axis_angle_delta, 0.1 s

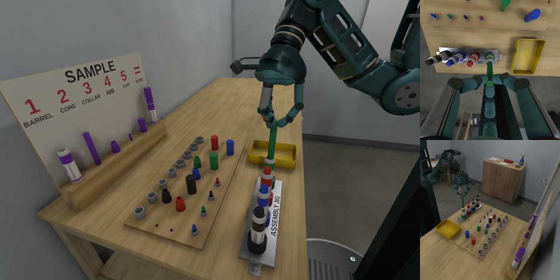R 315 75 203, 0 0 -100, -45 -89 0, 10, tips 0 -14 152, 11 7 152, -11 6 152. Base. Camera 289 520 406, 35 -79 -50, -93 -36 -6

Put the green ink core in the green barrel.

position: 0.0 0.0 -2.5; rotation: 0.29 -0.79 0.54 0.1; gripper: 0.0; thumb: 0.0 1.1 -0.5; index: -1.5 -0.8 -0.9; middle: 1.5 -0.8 -0.9
base: 0.0 0.0 0.0
